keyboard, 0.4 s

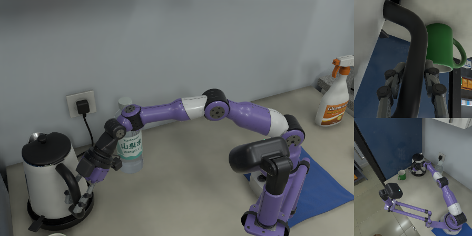R -245 719 583, -50 74 -45, 79 17 -59, 26. Camera 846, 1 62 79, 100 -1 0

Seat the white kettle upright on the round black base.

> z26
